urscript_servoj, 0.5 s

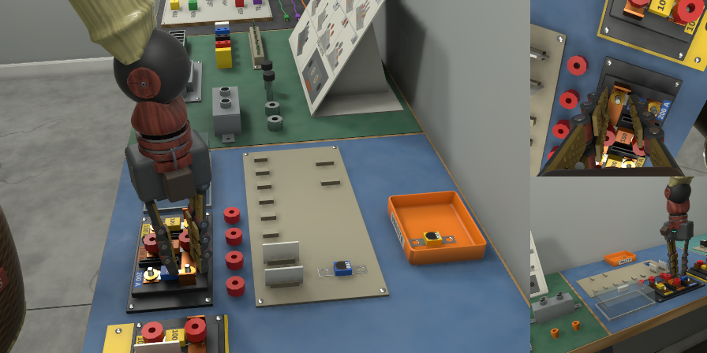R joints -5 9 45 102 0 23 62, 480 40 51, 0 0 -100, -84 -55 0, 26. Torso joints 302. Camera 696 -511 583, -15 81 -57, 99 15 -4
servoj([-0.0866, 0.1605, 0.7813, 1.7838, -0.0018, 0.4080, 1.0798])
rq_move(205)
set_torso([0.302])

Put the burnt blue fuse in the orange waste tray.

servoj([-0.0888, 0.1557, 0.7318, 1.7525, 0.0079, 0.5010, 0.9602])
